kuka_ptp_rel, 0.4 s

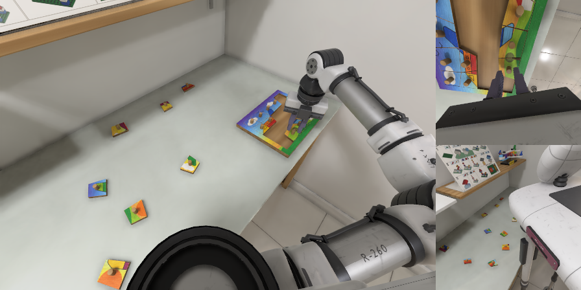R joints 89 93 -82 95 93 -97 37, 644 -350 47, 1 0 -100, -50 -86 -1, 23. Torso joints 481. Base. Camera 245 -14 507, 62 -11 -77, -18 -98 0

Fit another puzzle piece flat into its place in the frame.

PTP_REL {A1 0.18, A2 1.59, A3 2.54, A4 10.03, A5 3.40, A6 -1.26, A7 10.35}
